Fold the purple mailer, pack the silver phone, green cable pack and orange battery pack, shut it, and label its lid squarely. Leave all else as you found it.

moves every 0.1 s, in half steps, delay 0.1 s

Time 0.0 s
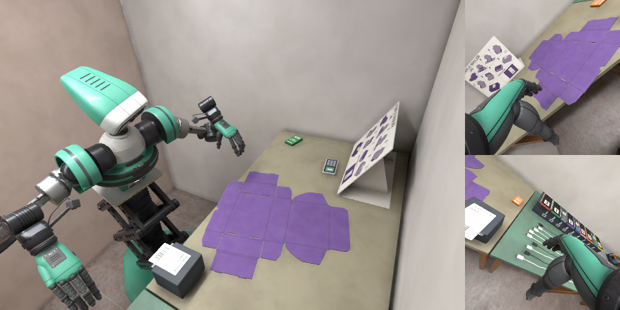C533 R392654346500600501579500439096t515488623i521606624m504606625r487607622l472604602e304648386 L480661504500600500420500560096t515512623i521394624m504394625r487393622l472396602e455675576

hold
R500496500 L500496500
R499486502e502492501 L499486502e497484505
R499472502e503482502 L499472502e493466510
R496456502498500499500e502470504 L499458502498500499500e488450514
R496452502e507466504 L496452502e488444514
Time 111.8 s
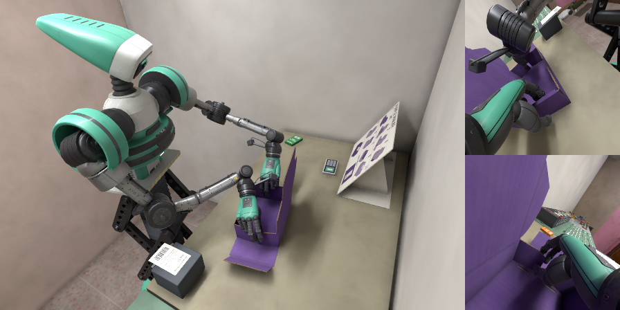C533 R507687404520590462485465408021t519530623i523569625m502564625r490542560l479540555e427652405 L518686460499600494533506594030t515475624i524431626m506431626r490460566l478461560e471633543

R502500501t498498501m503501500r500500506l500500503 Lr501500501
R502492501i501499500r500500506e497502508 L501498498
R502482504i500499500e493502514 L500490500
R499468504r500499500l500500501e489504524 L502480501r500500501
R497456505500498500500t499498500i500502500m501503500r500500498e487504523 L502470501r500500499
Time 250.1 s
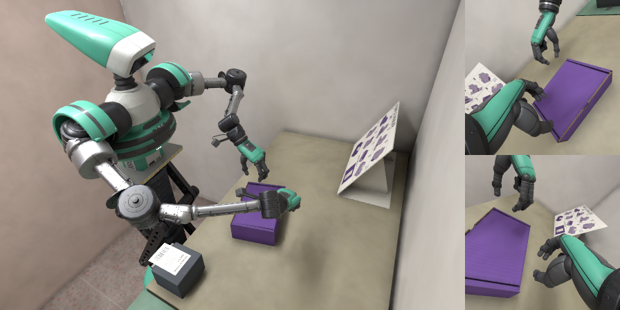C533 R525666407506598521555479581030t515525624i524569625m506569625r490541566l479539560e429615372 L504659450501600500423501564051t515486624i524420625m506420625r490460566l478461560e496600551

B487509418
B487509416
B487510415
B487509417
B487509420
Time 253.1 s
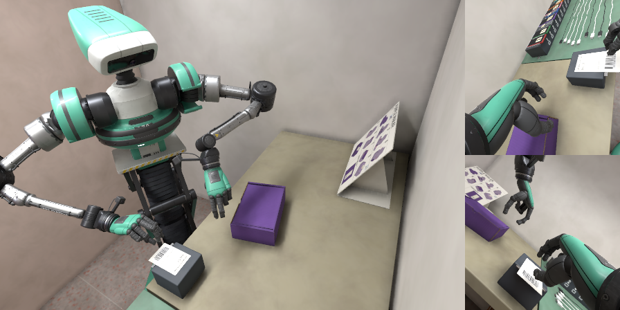C533 R421667391567569474566428481025t515527625i524567625m506567626r490540566l479539560e298612414 L471659412501600499472501596051t515486624i524420625m506420625r490460566l478461560e522600500

R463536512495524478500
R497536498499516487500
R515532488
R518520488
hold
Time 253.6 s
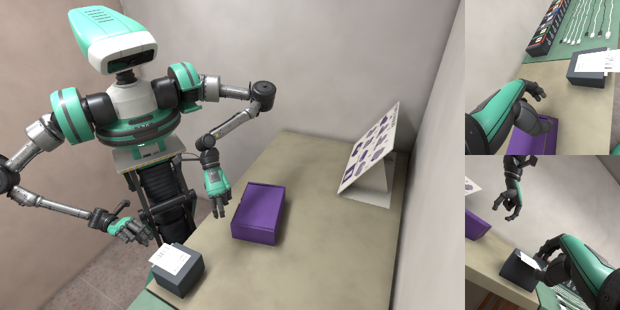C533 R413674393572556459548417471025t515527625i524567625m506567626r490540566l479539560e299619418 L471659412501600499472501596051t515486624i524420625m506420625r490460566l478461560e521600500

hold
R499500502498500499500
hold
R502500501500500500500
R505500496
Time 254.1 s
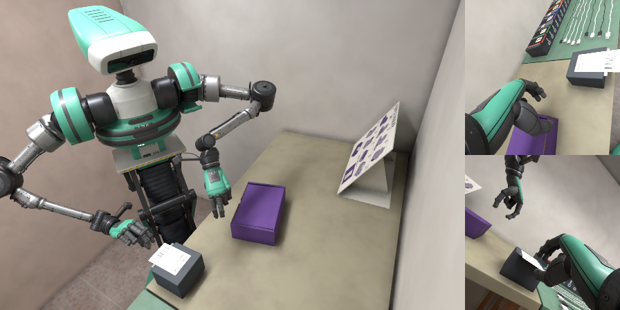C533 R414675393572555458548417472025t515527625i524567625m506567626r490540566l479539560e300620418 L471659412501600499472501596051t515486624i524420625m506420625r490460566l478461560e521600500

R515504491
R525508483500498500500
R537508476
R538508475500498500500
R533506479
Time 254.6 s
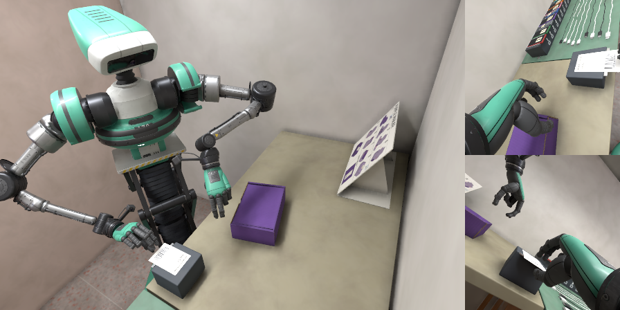C533 R419676390572556459548417472025t515527625i524567625m506567626r490540566l479539560e302624417 L471659412501600499472501596051t515486624i524420625m506420625r490460566l478461560e521600500

R522504488
R512500493
hold
R500500500
Rt500505500i500496500m500495500
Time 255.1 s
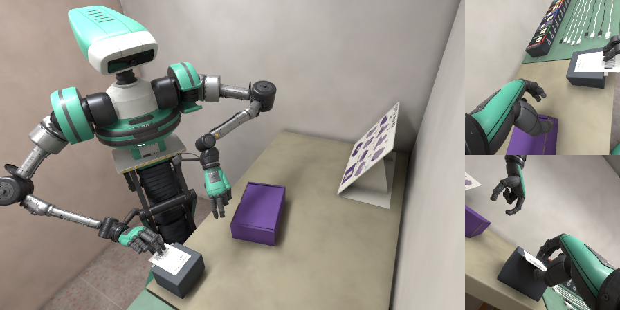C533 R424677387573556459548417473025t515527625i524567625m506567626r490540566l479539560e306627416 L471659412501600499472501596051t515486624i524420625m506420625r490460566l478461560e521600500

Rt500506500i500495500
Ri500495500m500494500
Rt500505500i500495500m500494500
Rt500505500i500495500m500494500
Rt499505500i500495500m500494500
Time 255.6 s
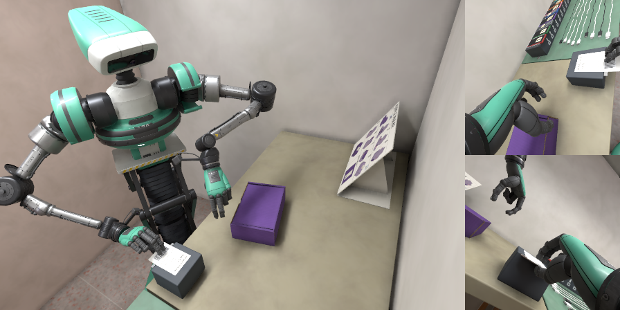C533 R424677387572556459548417473011t516534625i524560625m506559626r490540566l479539560e306627416 L471659412501600499472501596051t515486624i524420625m506420625r490460566l478461560e521600500

Rt499505500i500495500m500494500
Rt500505500i500495500m500494500
Rt500505500i500494500
Rt500504498i499499499m500498498
Rt501509496i499497498m499495496r500500499l500500498
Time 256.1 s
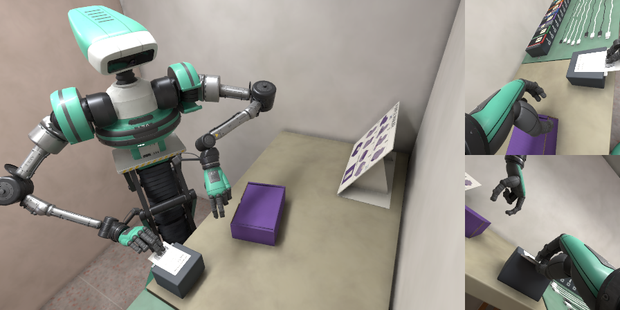C533 R424677387573556459548417473000t515539625i524554626m506553627r490540566l479539560e306627416 L471659412501600499472501596051t515486624i524420625m506420625r490460566l478461560e521600500

Rt502515494i498495497m499492495r500500497l501500497
R500496500t502515494i498493497m499491495
R500484500t502514495r500500497l501501497
R504472498r500500497
R512458493l500500498
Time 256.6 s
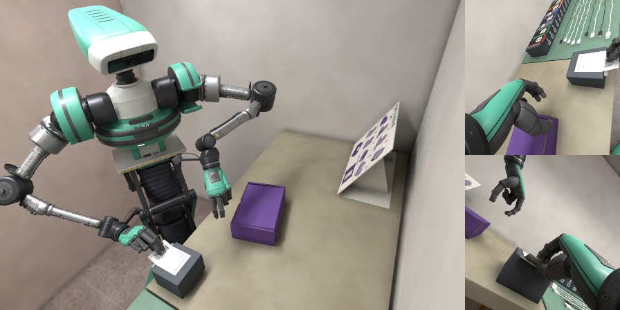C533 R424676387573556460548417473000t515542623i523553625m506553625r490540562l479540556e306627416 L471659412501600499472501596051t515486624i524420625m506420625r490460566l478461560e521600500

R517450489r500500497l500500498e499484487
R523444487t502512496l500500498
R523442487r500501497l500501498
R523442487
R520442487
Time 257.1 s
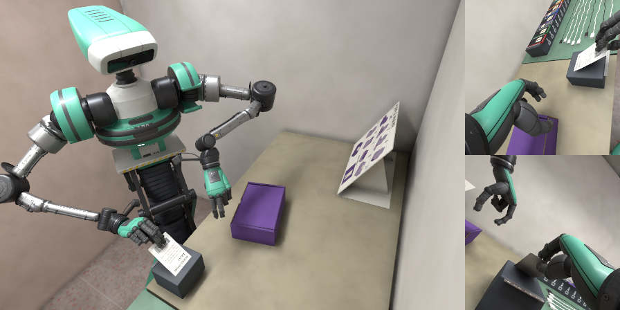C533 R429663384572556460549417472000t515542624i523553625m506552625r490541558l479540553e305624414 L471659412501600499472501596051t515486624i524420625m506420625r490460566l478461560e521600500

R518444490r499501499l500501499
R513450494
R507456497
R501466498t501511496r500501499l500501499
R500480500
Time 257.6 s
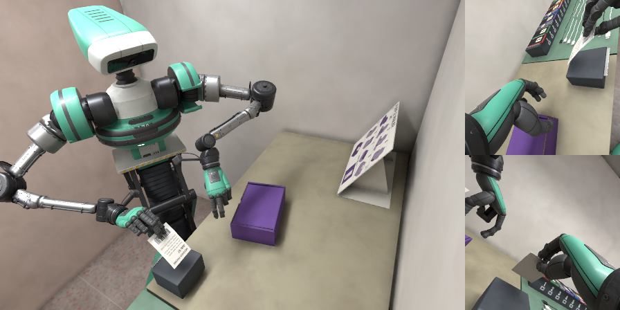C533 R433651382572556460549417472000t515542624i523553625m506552625r490542557l478542552e305621412 L471659412501600499472501596051t515486624i524420625m506420625r490460566l478461560e521600500

hold
hold
hold
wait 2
R498500499
hold
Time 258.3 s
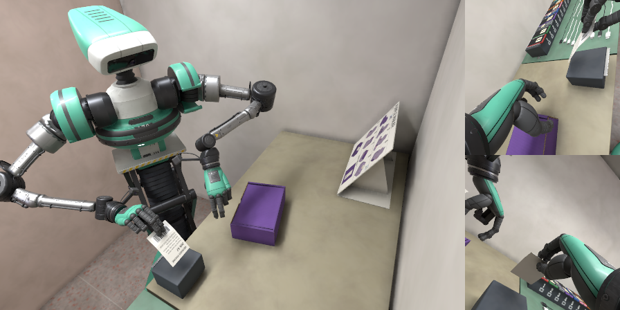C533 R433649382572556460549417473000t515542624i523553625m506552625r490542556l478542551e305620412 L471659412501600499472501596051t515486624i524420625m506420625r490460566l478461560e521600500

hold
hold
R520500513500498500500
R542498530500496500500
R567496547500494500500
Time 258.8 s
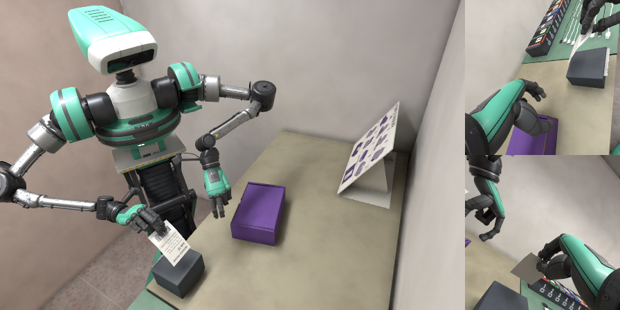C533 R435650383573556460549417473000t515542624i523553625m506552625r490542556l478542551e305621412 L471659412501600499472501596051t515486624i524420625m506420625r490460566l478461560e521600500

R579496554500492500500 L505500503t500497500i500502500m500502500
R589496561500492500500 L523500515502502501500t500492500i500508500m500508500
R592496563498492499500e580550488 L547498531506504502500t500488500i500512500m500511500
R594496564500490500500t500511496i499494498 L575496547511504502500t500489500i499511500m500511500
R593496566500490500500 L591496558511506502500t501500500i499500500m501500500
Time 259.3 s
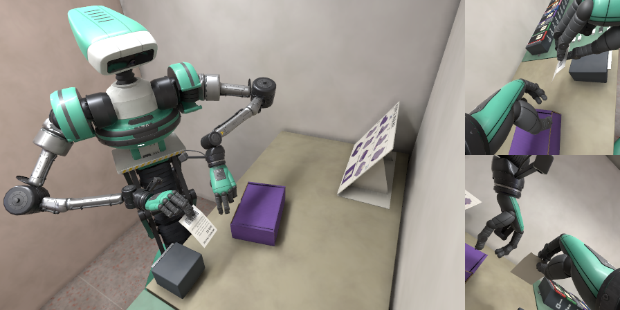C533 R455649398575556465551417477000t515542624i523553625m506552625r490542556l478542551e321634410 L477659416500600502474498597033t515477624i524430625m506429625r490460566l478461560e522598505

R591496565501490498500 L601496564512506503500t500495499i499502500m500502500r500500499l501499499
R591496565501490498500 L602498567512506503500t500498500i500504500m500504500r500500501l501500500
R591496562500492500500 L603496565512506503500i500504500m500504500r500500501
R591496562500492500500 L603498565512508503500t500498500i500503500m500503500
R590498564500490500500 L603498565512508503500t500495499m500502499r500500499l500500499
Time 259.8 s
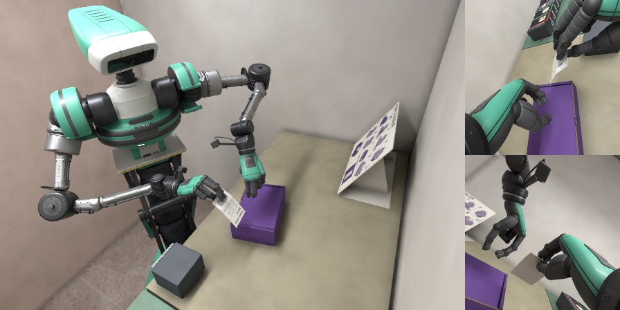C533 R479648414578556471552417480000t514542624i523553625m506552625r490542556l478542551e344642410 L502658432498599512479488597023t515473624i523435625m506434625r490460566l479461560e520590529

R591498562500490500500 L600500566513508502500t500499500m500501500r500500499l500499500
R587500560502492501500 L596504561513506502500t500498500i500501500m500501500
R581504556502492501500 L585510556512506503500t500493498i500504499m500504499r500499498l500500498
R562516543500494500500 L565520543509504501500t500499500i501500500m500500501r500499500l500501500
R542528530500496500500 L542526527506504499500t500495499i500502499m500502499r500500499l500500499
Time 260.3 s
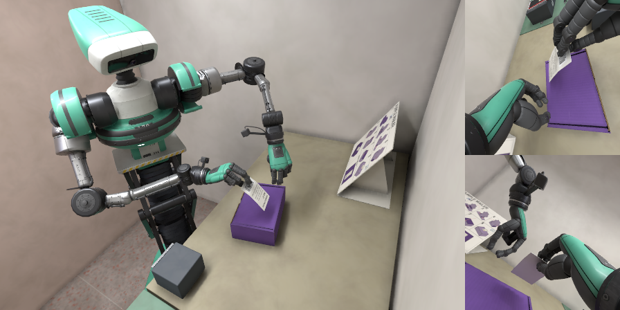C533 R500649429580556477554417484000t514542624i523553625m506552625r490542556l478542551e367645415 L525660447496597522485478596014t515467623i523438625m506437624r490460565l479461559e515586541

R519536515 L518520512503502499500t500505502i500498501m500498501r500500501l500500501
R506534506 L505508503t500504501
R498522499500498500500 Lr500500501
hold
R498500499
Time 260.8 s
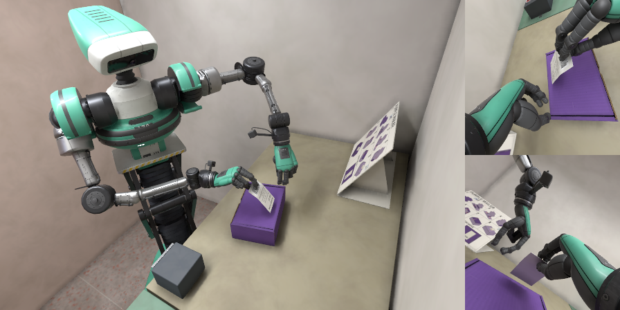C533 R504656432580556478554417485000t514542624i523553625m506552625r490542556l478542551e372647420 L529663450496597524486476596020t515470624i523436626m506436625r490460566l478461559e515586542

hold
hold
R501502503501500498500
R501504506
R499510504503500499500
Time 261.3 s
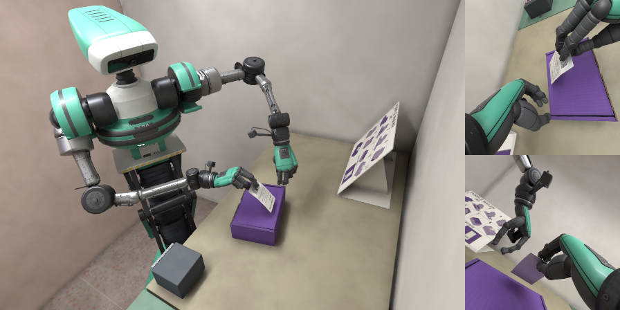C533 R504656432580556479554417485000t514542624i523553625m506552625r490542556l478542551e372647420 L529663450497597524486476596020t515471624i523436626m506436625r490460566l478461559e515586541

R499514502
R494516501500500500500
R488516504498500496500
R482520505497500493500
R481526507497500493500
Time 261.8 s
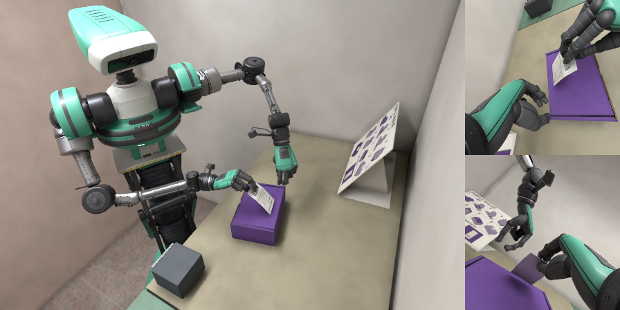C533 R503660433581554479552416485000t514542624i523553625m506552625r490542556l478542551e371648422 L529663450497597524486476596020t515471624i523436626m506436625r490460566l478461559e515586541

R481528507497500493500
R481532507497500493500
R482532505498500492500t499511496
R485530505498500492500
R489530502499500494500
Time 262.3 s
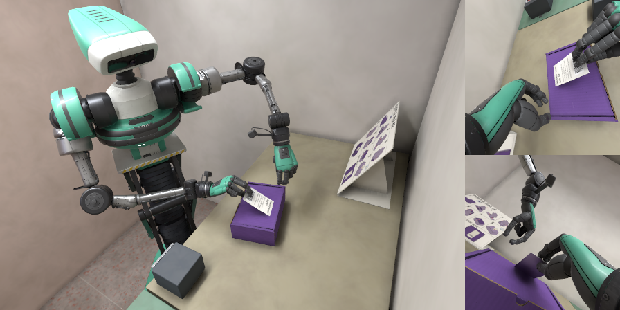C533 R499667434585548478547413487000t514542624i523553625m506552625r490542556l478542551e367650424 L529663450497597524486476596020t515471624i523436626m506436625r490460566l478461559e515586541

R492526502499500494500
R493518503
R496512502499500497500
hold
hold
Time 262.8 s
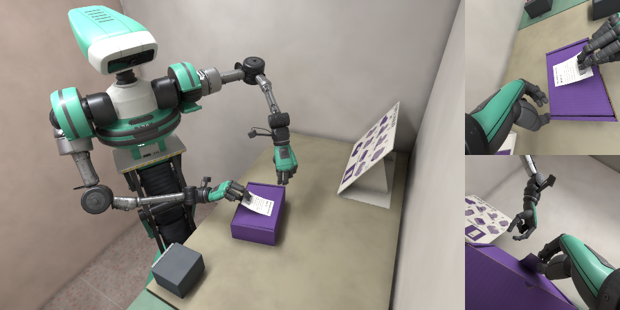C533 R497672435586545477543411487000t514542624i523553625m506552625r490542556l478542551e367650424 L529663450497597524486476596020t515471624i523436626m506436625r490460566l478461559e515586541

hold
L482506481
L463512459
L442518435500502500500
L435522428
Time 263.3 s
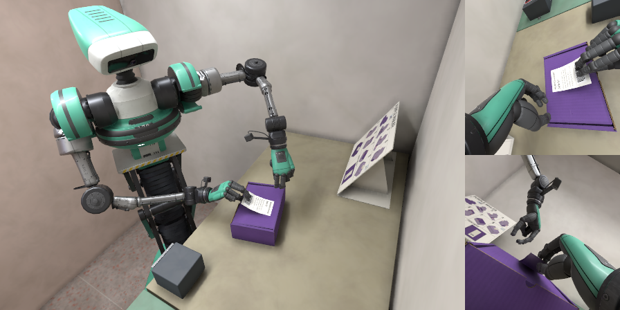C533 R497672435586545477543411487000t514542624i523553625m506552625r490542556l478542551e367650424 L525665445496597524486476596020t515471624i523436626m506436625r490460566l478461559e517587539

L437526432500502500500
L450530445e517518442
L469532467
L487532484
L497530498
